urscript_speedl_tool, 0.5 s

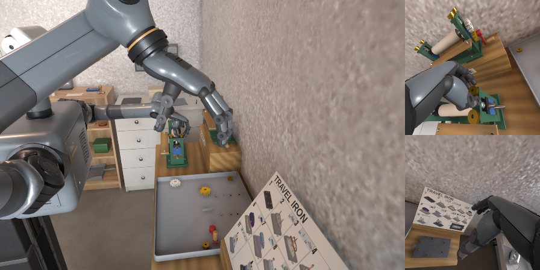R -18 185 404, 0 100 0, 98 0 -21, 96, tips 17 -13 122, 29 106 123, 6 107 125, -18 107 121. L -108 579 1189, -1 100 -1, -87 -1 -50, 29, tips 17 -24 124, 26 -70 125, 6 -69 125, -13 -40 66. Base. Camera 775, 0 44 90, 100 -1 0

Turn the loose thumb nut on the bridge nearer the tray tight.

speedl(in_tool([0.000, 0.000, 0.000, 0.00, 0.00, 0.00]), a=5) # right
rq_move(0) # right
set_thumb([0.000, 0.000, 0.000]) # right
set_index([0.000, 0.000, 0.000]) # right
set_middle([0.000, 0.000, 0.000]) # right
set_ring([0.000, 0.000, 0.000]) # right
speedl(in_tool([0.001, -0.001, -0.002, 0.01, 0.01, -1.18]), a=5) # left
rq_move(214) # left
set_thumb([-0.001, -0.011, 0.000]) # left
set_index([-0.002, 0.019, 0.000]) # left
set_middle([0.000, 0.016, 0.000]) # left
set_ring([0.000, 0.000, 0.000]) # left
set_base([0.000, 0.000, -0.002])
